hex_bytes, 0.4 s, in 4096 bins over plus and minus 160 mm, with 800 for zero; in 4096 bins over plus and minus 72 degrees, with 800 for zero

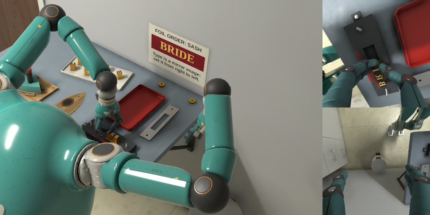R 174 987 870, 0 100 0, -80 0 61, 126, tips 0 -75 146, 12 74 147, -12 74 147. L -166 1160 1101, -3 100 -3, 87 4 48, 9, tips 0 15 145, 12 -5 143, -12 -18 147. Base. Camera 1207, 2 68 73, 100 -3 0

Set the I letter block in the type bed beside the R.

80080080080080080000080080080080080080080080080081380473A8017FF807D4080083980480077481B8007D67FE800800800
